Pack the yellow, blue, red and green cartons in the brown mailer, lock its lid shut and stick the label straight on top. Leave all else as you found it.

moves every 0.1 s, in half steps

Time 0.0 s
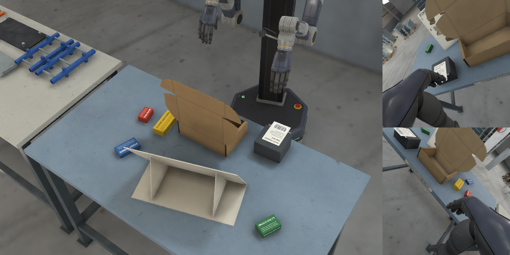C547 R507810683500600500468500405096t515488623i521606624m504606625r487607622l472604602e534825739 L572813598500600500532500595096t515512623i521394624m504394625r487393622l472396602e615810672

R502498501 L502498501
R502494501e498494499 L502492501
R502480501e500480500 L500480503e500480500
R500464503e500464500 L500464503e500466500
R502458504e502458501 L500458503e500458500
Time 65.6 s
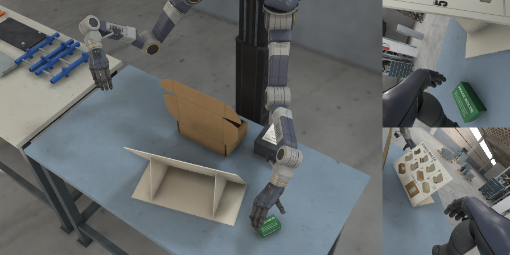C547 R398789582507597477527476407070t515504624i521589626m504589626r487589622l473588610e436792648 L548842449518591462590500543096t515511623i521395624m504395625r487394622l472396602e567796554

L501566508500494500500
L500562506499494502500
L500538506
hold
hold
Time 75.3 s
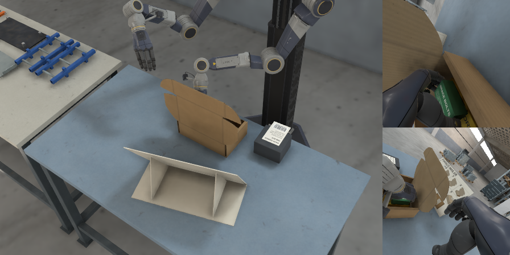C547 R440789609507597477527476407070t515504624i521589626m504589626r487589622l473588610e478792675 L491845575534591474561500580074t516497624i521409625m504408626r488408622l472411609e569799615

Lr500505500
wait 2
L504498501t499479499i499512500m500506499r500503500
Lt500497500i500502500m500501500r500501500
Lt500501500i500499500m500499500r500499500l500499500
Lt500502500i500497500m500497500r500497500l500497499
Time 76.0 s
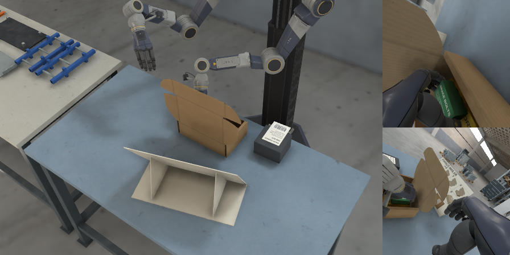C547 R440789609507597477527476407070t515504624i521589626m504589626r487589622l473588610e478792675 L492845575534591474561500580078t516500624i521407625m504407626r488407622l472410609e570799615

Lt500503500i500496500m500496500r500496500l500496499
Lt500506500i500494500m500494500r500494500l500493497
Lt499508500m500493500r500493500l500492497
Lt499505500i500495500m500495500l500492496
hold
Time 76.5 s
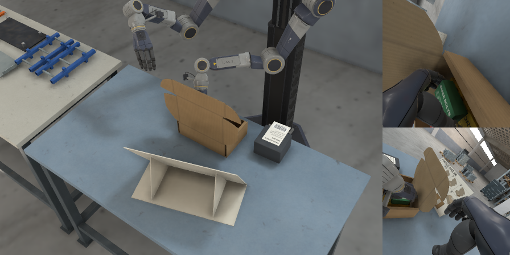C547 R440789609507597477527476407070t515504624i521589626m504589626r487589622l473588610e478792675 L492845575534591474561500580094t515508624i521399625m504399626r488399622l473402605e570799615

hold
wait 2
R506498500501502496500 L503494500
R514502496504510483500 L506480500
R521504491505514473500 L507468501
R522504490505514467500 L512464508
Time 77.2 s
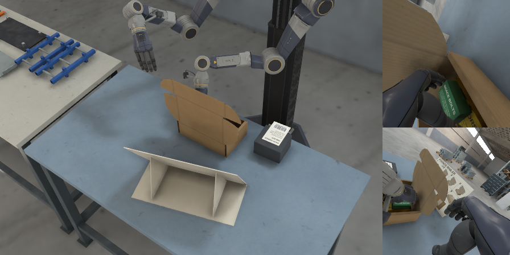C547 R442790608517596478518475405070t515504624i521589626m504589626r487589622l473588610e479793674 L492841575533591474561500579094t515508624i521398625m504399626r488399622l473402606e570799615

R521504491505514467500 L517470514
R518504494505516467500 L523482525
R518504494505514467500 L523482528
R518502494502514467500 L514460517
R518502494502514467500 L510432504505500504500
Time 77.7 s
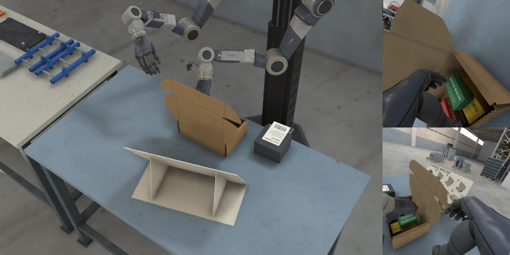C547 R448791606544587477497476403070t515504624i521589626m504589626r487589622l473588610e481794672 L496834580533591474561500579094t515507624i521398625m504399626r488399622l473402606e573802616

R517504496503512466500 L516414490515498513500
R517504496502512467500 L525410480521496521500
R517504496500512466500 L532414475525494527500
R518504497500512466500 L536422473525494527500
R518504500500512466500 L539432470525496527500
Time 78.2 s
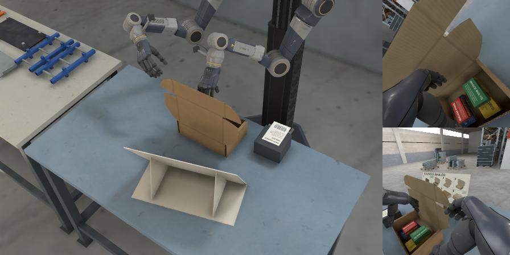C547 R453792604567569472479481404070t515504624i521589626m504589626r487589622l473588610e485797672 L502811576515599493558497581094t515507624i521398625m504399626r488399622l473402606e575802613

R517506499499512467500 L540438469525496527500
R517506499498512466500 L543446469525496527500
R518506500498512466500 L546452468523496525500
R520506501498512466500 L549460465523494525500
R520506501495512466500 L549466465525494527500
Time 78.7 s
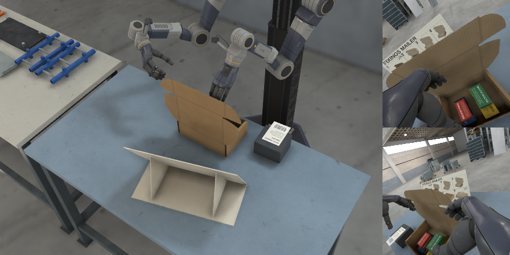C547 R457793604581544462463489408070t515504624i521589626m504589626r487589622l473588610e492802673 L512797567490598516556493582094t515507624i521398625m504399626r488399622l473402606e577802609

R520506501495512466500 L547472467523496528500
R521506503495512466500 L546476468523496528500
R521508503495512466500 L546480468523496528500
R523508501495512466500 L545482470523496528500
R524508502493514468500 L545488473520494528500
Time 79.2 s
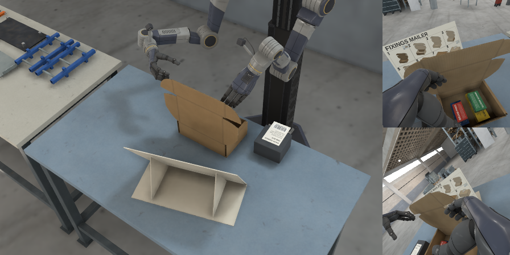C547 R463794603586514450450499413070t515504624i521589626m504589626r487589622l473588610e503808675 L523790559464586536556489582094t515507624i521398625m504399626r488399622l473402606e581803606

R526508504493514468500 L543492474520494528500
R527506502493514468500 L541496474522496530500
R527506502491514468500 L537498476522496530500
R527508502489516470500 L537502479522496530500
R524506502493514475500 L534504482520494528500
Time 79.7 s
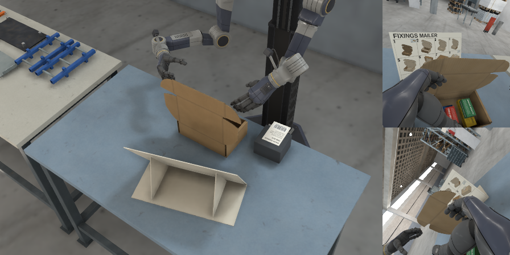C547 R469795603578485439439509421070t515504624i521589626m504589626r487589622l473588610e518813682 L533789553441563550555487582094t515507624i521398625m504399626r488399622l473402606e585805606

R514502502496508486500 L530504484520494528500
L527508487520496528500
L525510490521496531500
L523512491521496531500
L522512493519496530500
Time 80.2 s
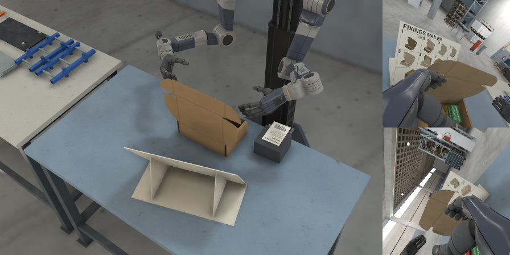C547 R470795603574479436437511423070t515504624i521589626m504589626r487589622l473588610e521814685 L539790549425533557555486582094t515507624i521398625m504399626r488399622l473402606e589807609

L521514494519494530500
L518514497519494530500
L516516500518496531500
L514518502518496531500
L513518503519496530500
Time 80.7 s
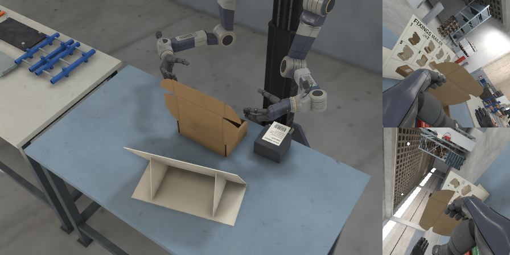C547 R471795603574479436437511423070t515504624i521589626m504589626r487589622l473588610e521814685 L543793548417500556556488582094t515507624i521398625m504399626r488399622l473402606e593810615

L512518505518496531500
L510516504516496527500
L507508504509498513500
hold
hold
